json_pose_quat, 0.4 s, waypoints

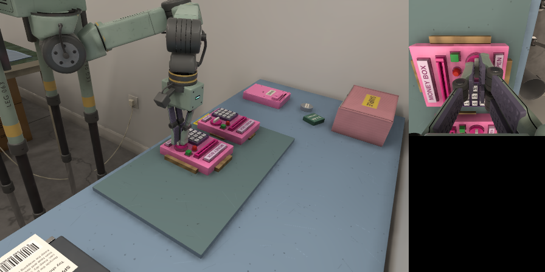R 639 19 69, -1 0 -100, -100 0 1, 5. Base. Camera 1010 -476 451, -45 73 -52, 83 55 6
{"arm": {"position": [0.639, 0.019, 0.069], "rotation": [0.001, 0.705, -0.709, -0.003], "gripper": 0.005}, "base": [0.000, 0.000, 0.000]}

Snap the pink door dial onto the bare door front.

{"arm": {"position": [0.640, 0.019, 0.064], "rotation": [0.001, 0.708, -0.706, -0.003], "gripper": 0.000}}
